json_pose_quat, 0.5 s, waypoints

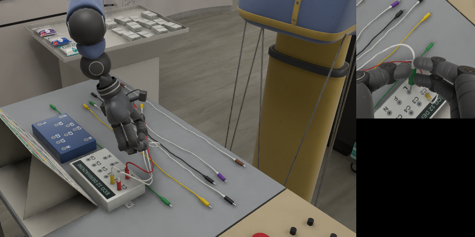R 751 -61 156, -24 36 -90, 84 55 0, 1, tips 0 -17 159, 15 6 161, -15 7 161. Base. Camera 1382 607 836, -64 -55 -54, -67 75 3
{"arm": {"position": [0.751, -0.061, 0.156], "rotation": [0.197, -0.464, -0.857, -0.104], "gripper": 0.001, "thumb": [0.000, -0.017, 0.159], "index": [0.015, 0.006, 0.161], "middle": [-0.015, 0.007, 0.161]}, "base": [0.000, 0.000, 0.000]}

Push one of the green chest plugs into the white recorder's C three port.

{"arm": {"position": [0.796, -0.104, 0.161], "rotation": [0.285, -0.661, -0.625, -0.303], "gripper": 0.000, "thumb": [0.000, -0.003, 0.150], "index": [0.015, -0.005, 0.154], "middle": [-0.015, -0.004, 0.154]}, "base": [0.000, 0.000, 0.001]}
